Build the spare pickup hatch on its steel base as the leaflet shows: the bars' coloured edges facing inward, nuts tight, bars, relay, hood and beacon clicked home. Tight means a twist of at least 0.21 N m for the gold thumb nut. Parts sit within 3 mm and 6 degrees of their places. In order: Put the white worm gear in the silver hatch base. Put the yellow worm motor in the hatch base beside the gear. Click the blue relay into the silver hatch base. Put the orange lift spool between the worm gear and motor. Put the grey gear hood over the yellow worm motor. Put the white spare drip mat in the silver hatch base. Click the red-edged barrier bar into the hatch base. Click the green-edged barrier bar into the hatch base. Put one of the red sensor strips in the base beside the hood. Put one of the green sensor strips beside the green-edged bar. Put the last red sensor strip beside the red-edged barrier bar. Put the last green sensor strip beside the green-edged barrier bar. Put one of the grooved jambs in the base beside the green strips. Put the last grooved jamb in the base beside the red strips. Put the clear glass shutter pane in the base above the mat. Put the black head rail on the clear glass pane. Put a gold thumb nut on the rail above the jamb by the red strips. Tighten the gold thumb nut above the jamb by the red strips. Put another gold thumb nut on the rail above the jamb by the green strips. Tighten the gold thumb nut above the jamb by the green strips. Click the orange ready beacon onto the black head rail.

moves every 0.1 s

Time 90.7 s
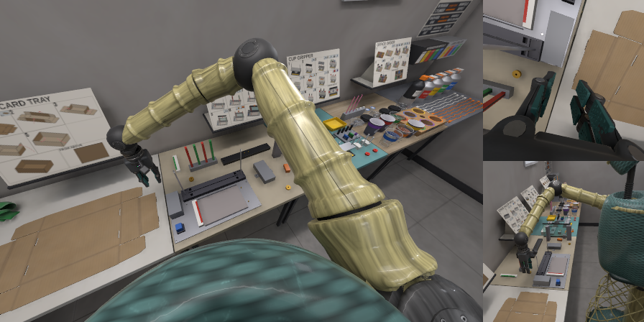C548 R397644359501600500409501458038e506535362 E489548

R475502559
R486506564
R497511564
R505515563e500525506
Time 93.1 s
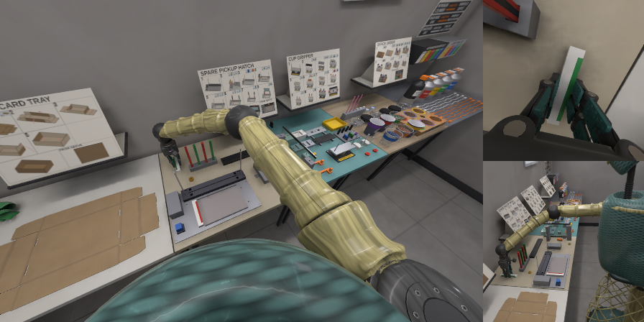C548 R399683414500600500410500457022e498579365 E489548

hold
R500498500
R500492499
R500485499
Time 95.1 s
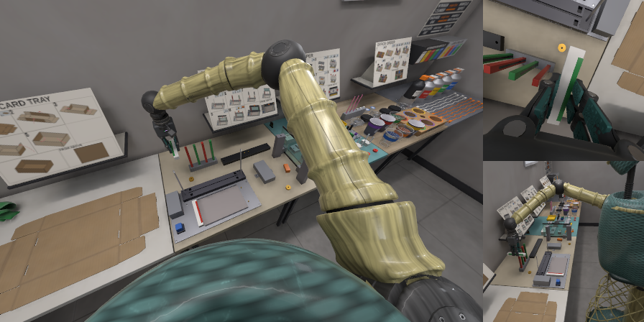C548 R417633394499600501409500458022e525537368 E489548

R547478458e546465496
R550485459
R553491461
R557496465
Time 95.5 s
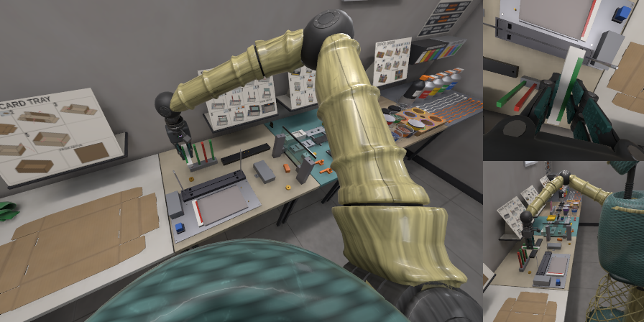C548 R439627376499600501409500458022e547523366 E489548

R560500469
R562505473
R562509478e553493490
R563515483
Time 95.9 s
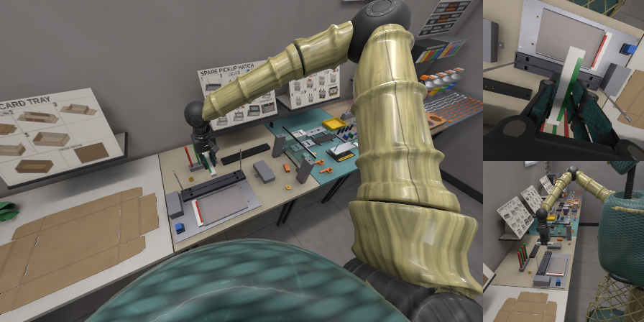C548 R466629366499600501409499457022e570518363 E489548

R562520486
R558529489
R554537492
R546545494
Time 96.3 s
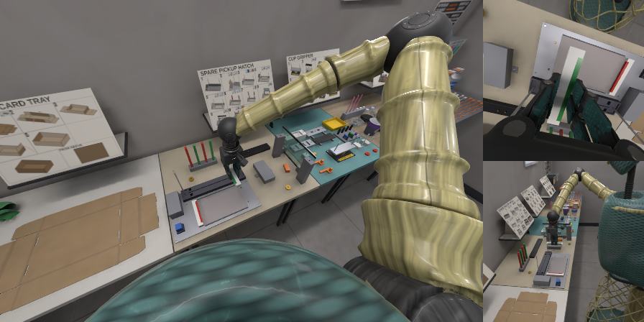C548 R490643361499600500409499458022e592523359 E489548

R538552495
R527558496
R518559498
R510550499e496531512
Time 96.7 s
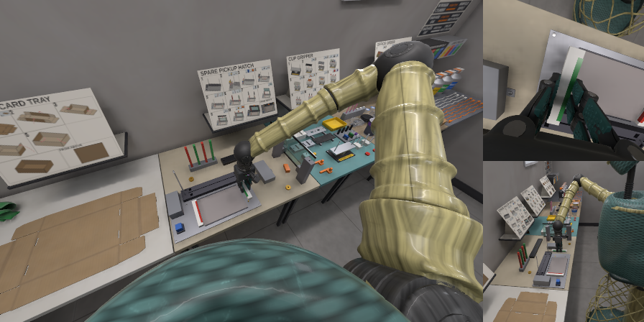C548 R502669360500600500409500458022e597536362 E489548

R504536499
R500518499
R499505499
hold
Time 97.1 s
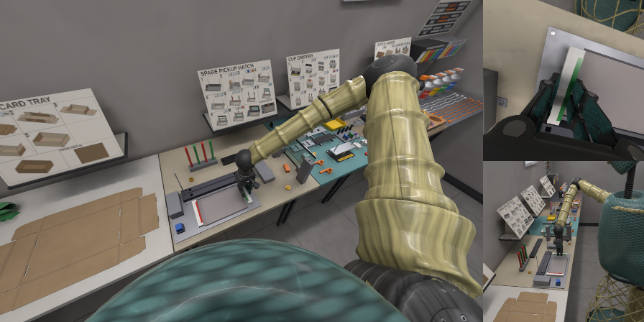C548 R502676360500600500409500458022e595543365 E489548

R500499500
hold
hold
R500501500
R500503500
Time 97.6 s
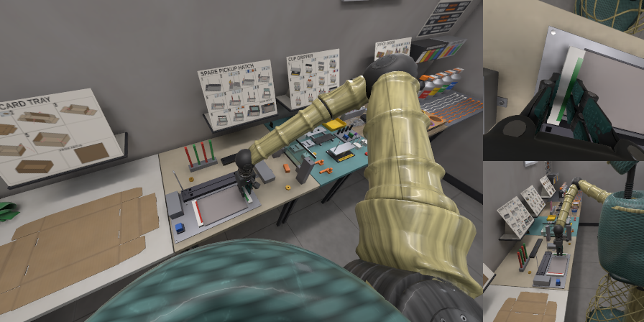C548 R502677360500600500409500458022e595543365 E489548

R501505500499500499500
R500505500
R500505500
R500505499
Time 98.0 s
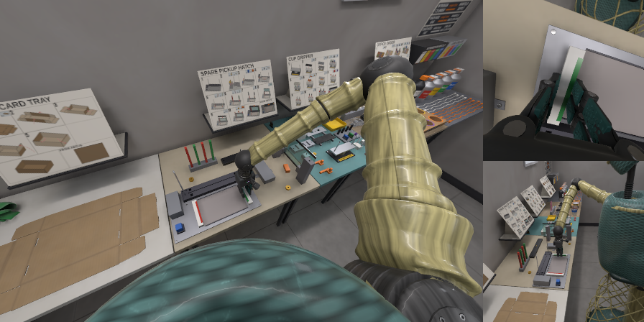C548 R503679360501600499409500458022e594545366 E489548

R500505499
R500506500
R500500500
R500498500501500500500
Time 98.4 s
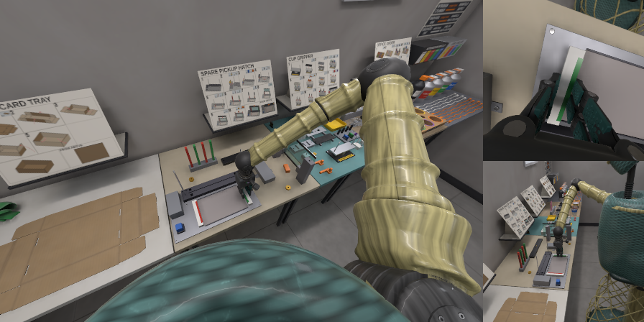C548 R503680360501600499409500458022e594546366 E489548

hold
hold
hold
hold
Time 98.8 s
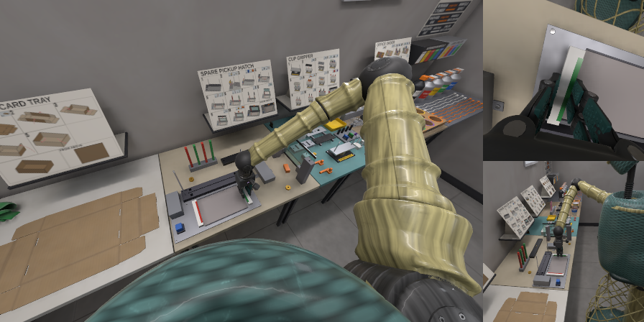C548 R503680360501600499409500458022e594545366 E489548

hold
hold
R500501500
R501501499
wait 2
R501500500
hold
R500500501
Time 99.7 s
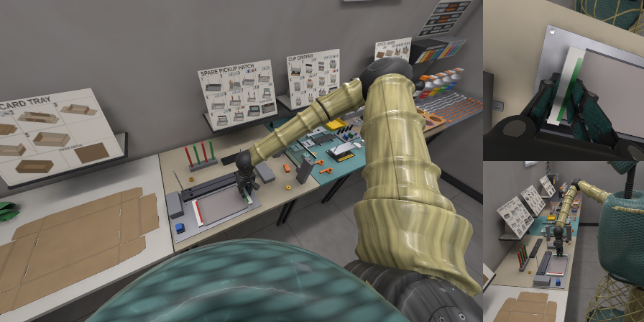C548 R503680360500600499409500458022e595545366 E489548

hold
R500500500
hold
R500500499
hold
R500500499
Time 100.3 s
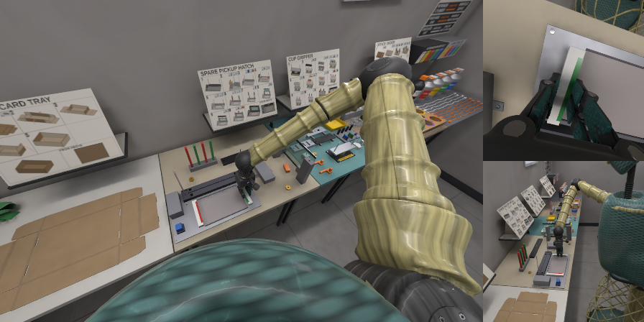C548 R503680360501600499409500458022e594545366 E489548

hold
R500501500
R500502500
R500504500
R500504500
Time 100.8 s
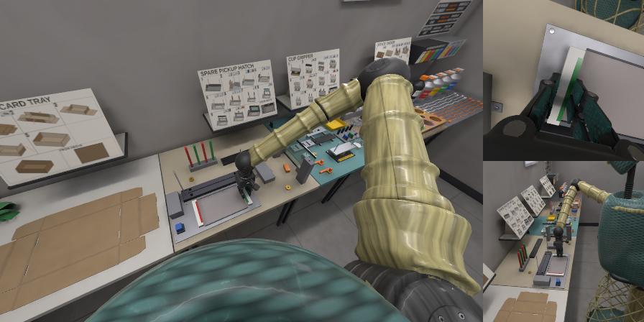C548 R503681360501600499409500458022e594546366 E489548

R500504500
R500504500
R500500500
hold
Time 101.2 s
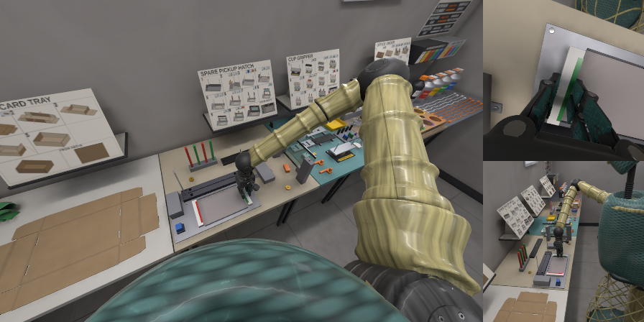C548 R503681360500600499409500458022e594546366 E489548

hold
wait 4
R500502500
R500505500
R500507500
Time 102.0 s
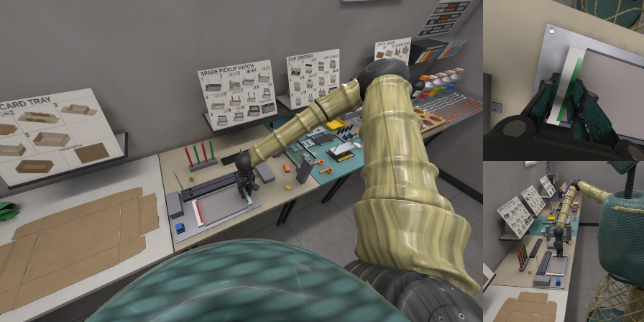C548 R502681360501600499409500458022e593546367 E489548

R500508500
R501508500
R501509500
hold
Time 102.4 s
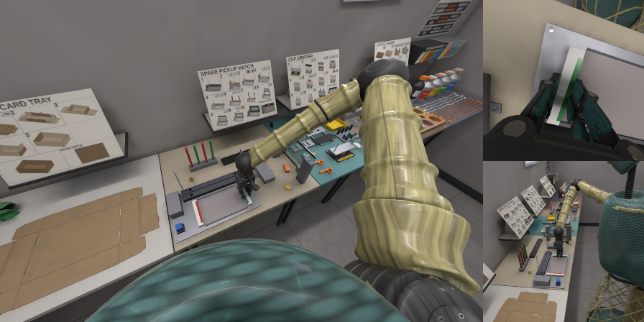C548 R502681360500600500409500458022e594546367 E489548

hold
R501504500
R501500500499500499510
R501499500499500499508
hold
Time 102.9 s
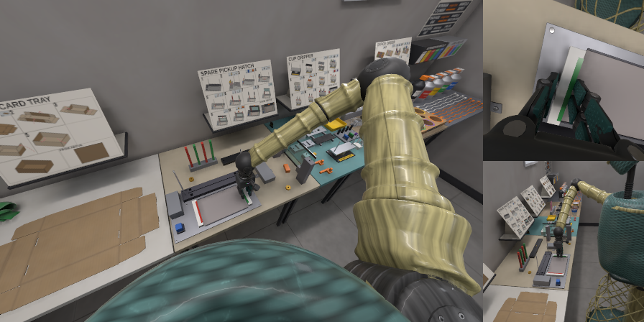C548 R503681360500600499409500458031e594546366 E489548

hold
R499497499
R498483500
R497466502
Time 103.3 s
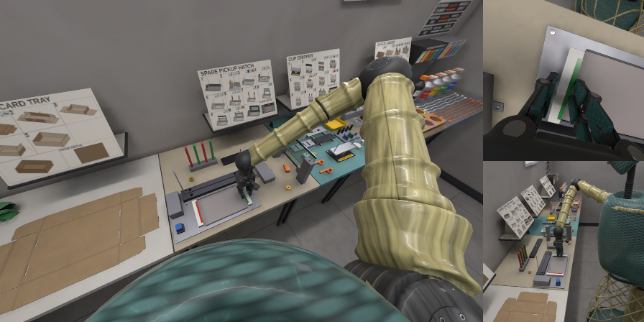C548 R503680360501600499409500458030e594543365 E489548

R490451506e506472490
R482445510
R471447517
R462453523500500500497
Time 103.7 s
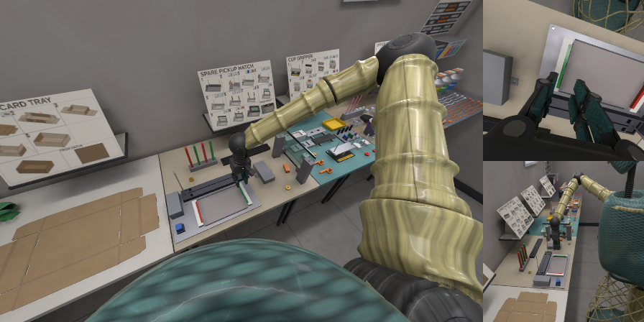C548 R497659363500600499409500458030e593531362 E489548

R455461526
R452469528
R449475531
R447480532501501500500
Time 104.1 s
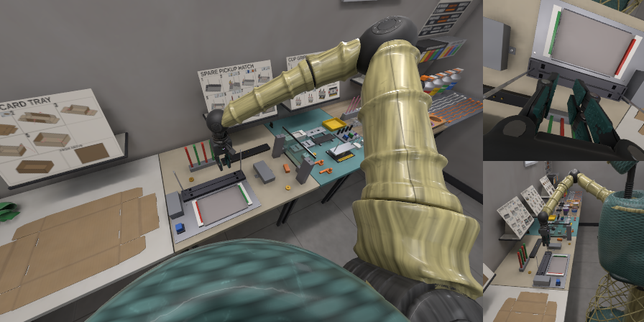C548 R474641377501600499409500458027e578526364 E489548

R445485532
R444488532
R444491533
R444494534
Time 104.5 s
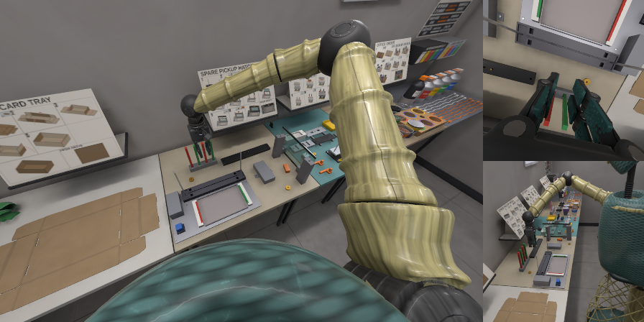C548 R450635391501600499409501459027e556529368 E489548

R445497534501500501500
R447498532
R456500526
R468502518
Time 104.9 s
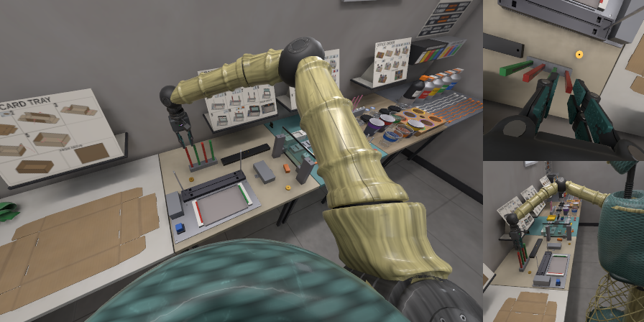C548 R428634405501600499409500459027e535537370 E489548

R484502510
hold
hold
hold
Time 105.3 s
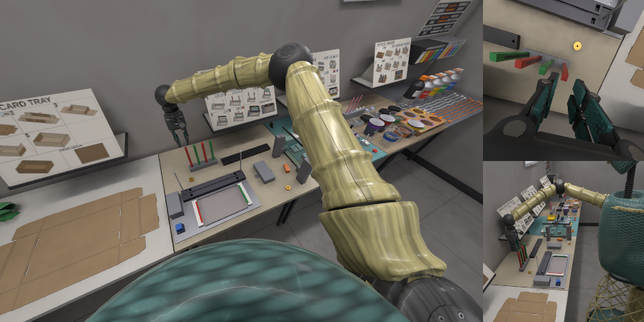C548 R423634407500600500409500459027e530539370 E489548

R501510502
R501520503
R501522502
R500517501501500501500e498506501
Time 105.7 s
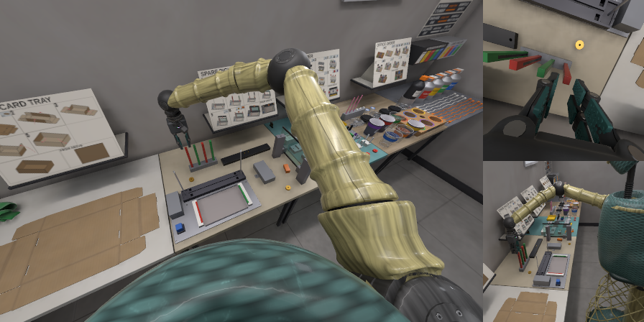C548 R424641408501600500409500459027e530542371 E489548

R500514499e498505501
R500512499e498505501
R500508500
hold
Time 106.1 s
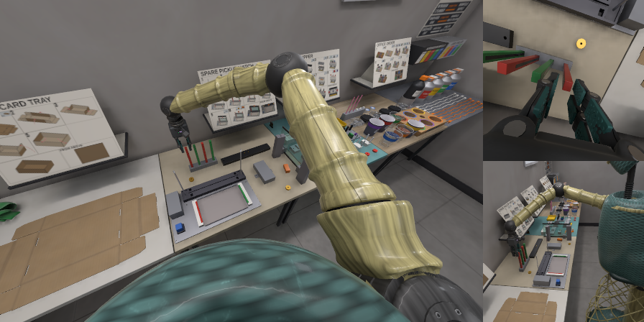C548 R424646408500600501409500459027e529544371 E489548

hold
R501499499500500500473
R500500500
hold
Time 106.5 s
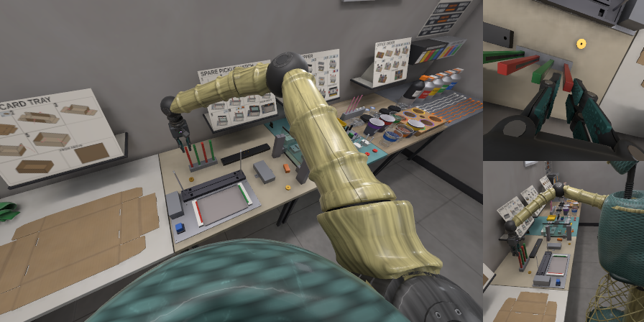C548 R424646408500600501409500459011e529544371 E489548

hold
R500498499
R500488499
R500476500
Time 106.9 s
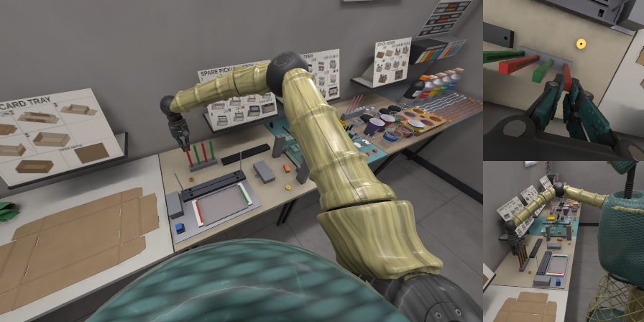C548 R424644408500600501409500459011e530543371 E489548

R500471500
R500473499
R500484500
hold
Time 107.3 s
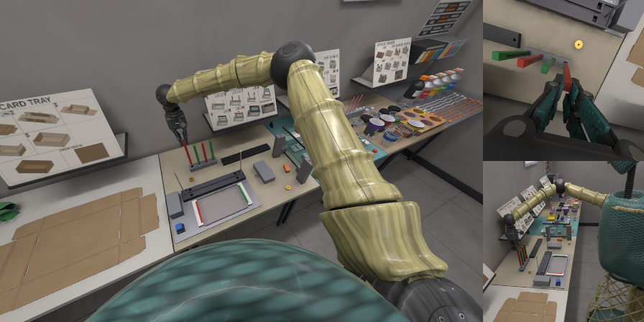C548 R424633408499600501409500459011e531538370 E489548

hold
hold
R502499483
R504498466
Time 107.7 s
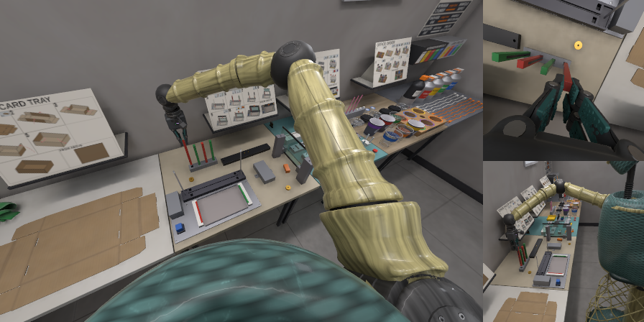C548 R424633408500600500409500459011e532537370 E489548

R506497452e509480495
R507498443e508477493
R507500439
R507502442499500499500
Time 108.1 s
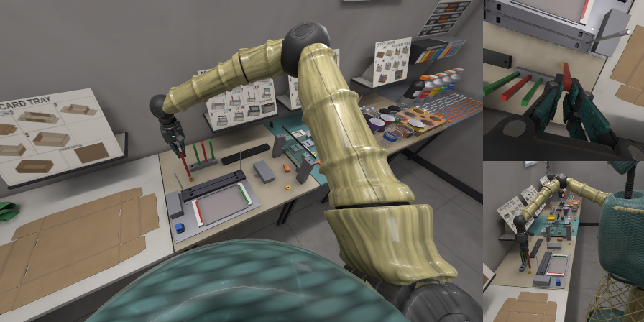C548 R427633382499600502409500459011e536527367 E489548

R506507454
R503511469
R501508486
R500503496500500500500
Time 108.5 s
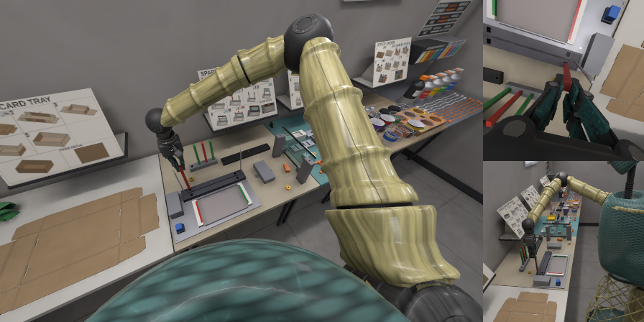C548 R429636368500600501409501459011e536525366 E489548

hold
hold
hold
R500500500
R500501500
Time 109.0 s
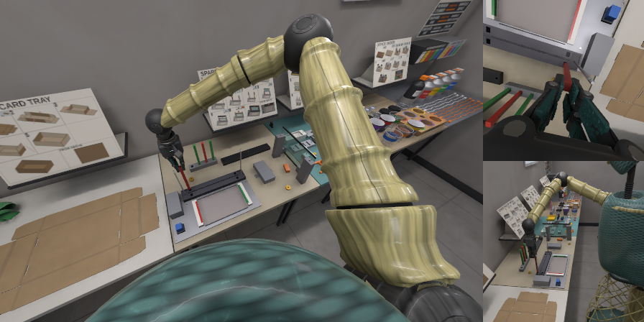C548 R429636368500600501409501459011e536525366 E489548

R501503500
R501505499
R500505499
R500505500
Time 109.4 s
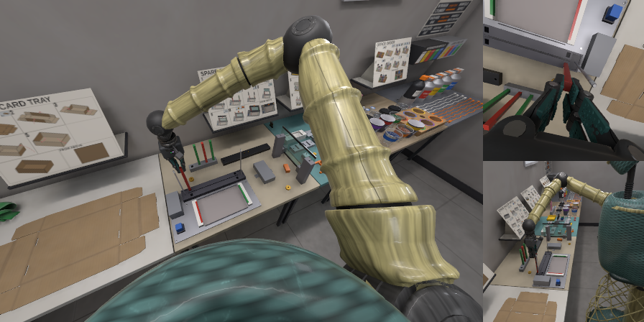C548 R429638368500600501409501459011e536526366 E489548

R500505500
R500505500
R500505500
R500505500
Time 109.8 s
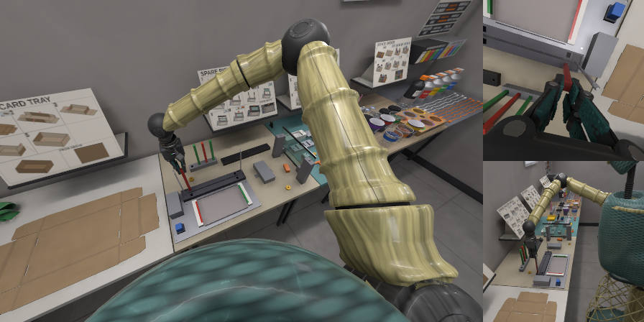C548 R429640368500600501409501459011e535527367 E489548

R500505500
R500505500
R500505500
R500505500
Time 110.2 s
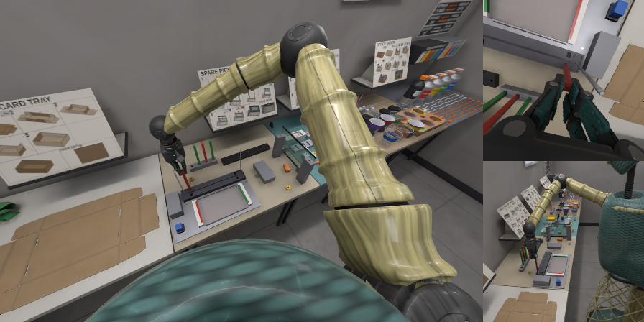C548 R429643368500600501409501459011e535529367 E489548

R500505499
R500500500
hold
R500500500
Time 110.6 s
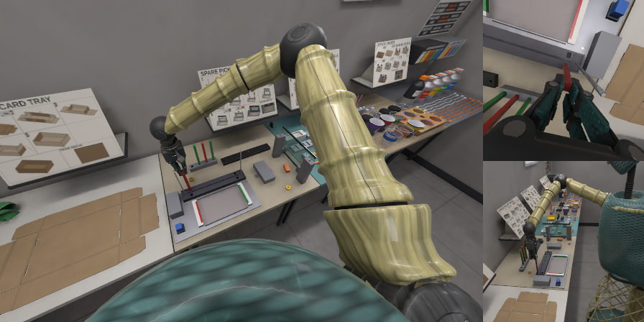C548 R429643368500600501409500459011e535529368 E489548

hold
hold
hold
R500500500500500500510
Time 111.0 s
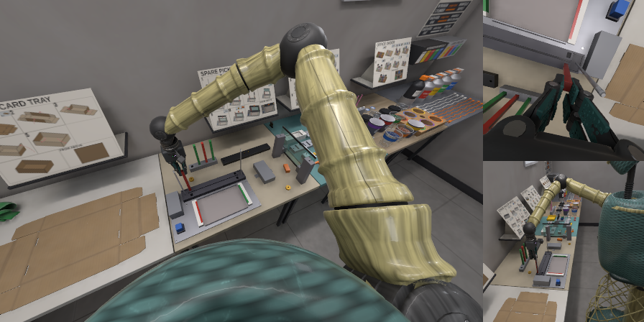C548 R429643368500600501409500459011e535529368 E489548

R500500500500500500509
hold
hold
hold
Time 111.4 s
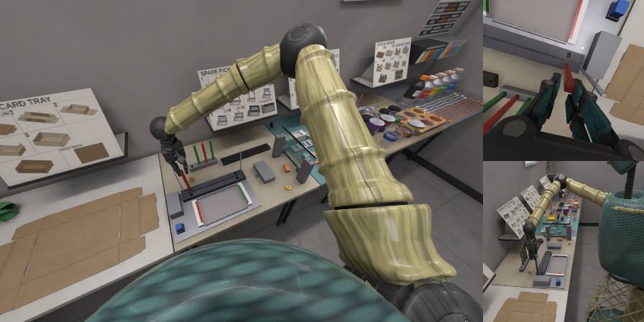C548 R429643368500600501409500459020e535529367 E489548

R500492500
R500480500
R501475513
R503480534500500500508
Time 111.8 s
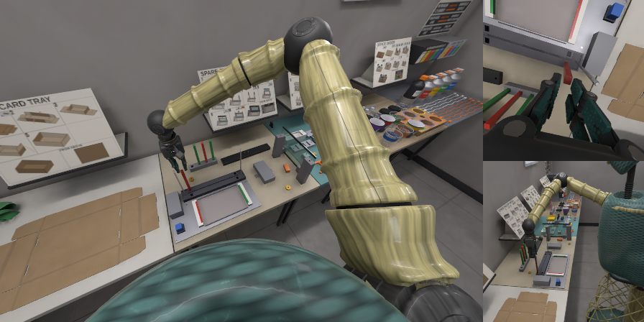C548 R429638369500600502409500459020e537526367 E489548

R505489551
R506497559499500500500
R506500560
R505500559e499515505
